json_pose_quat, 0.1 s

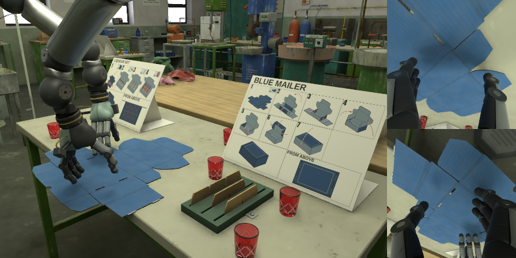R 417 -101 839, 26 -4 -97, -62 76 -20, 89, tips 0 -57 145, 23 52 146, 0 50 147, -23 50 147. L 563 78 825, 3 -16 -99, 75 66 -8, 126, tips 0 76 145, 23 -74 146, 0 -73 147, -23 -74 146. Base. Camera 99 -823 1220, 65 68 -33, 72 -69 -1
{"right": {"position": [0.417, -0.101, 0.839], "rotation": [0.113, -0.343, 0.930, -0.065], "gripper": 0.089, "thumb": [0.000, -0.057, 0.145], "index": [0.023, 0.052, 0.146], "middle": [0.000, 0.050, 0.147], "ring": [-0.023, 0.050, 0.147]}, "left": {"position": [0.563, 0.078, 0.825], "rotation": [0.046, 0.410, 0.909, -0.065], "gripper": 0.126, "thumb": [0.000, 0.076, 0.145], "index": [0.023, -0.074, 0.146], "middle": [0.000, -0.073, 0.147], "ring": [-0.023, -0.074, 0.146]}, "base": [0.000, 0.000, 0.000]}

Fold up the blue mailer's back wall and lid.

{"right": {"position": [0.386, -0.080, 0.846], "rotation": [0.153, -0.469, 0.866, -0.086], "gripper": 0.084, "thumb": [0.000, -0.054, 0.145], "index": [0.023, 0.049, 0.146], "middle": [0.000, 0.049, 0.147], "ring": [-0.023, 0.048, 0.147]}, "left": {"position": [0.589, 0.052, 0.827], "rotation": [0.061, 0.550, 0.828, -0.086], "thumb": [0.000, 0.076, 0.144]}}
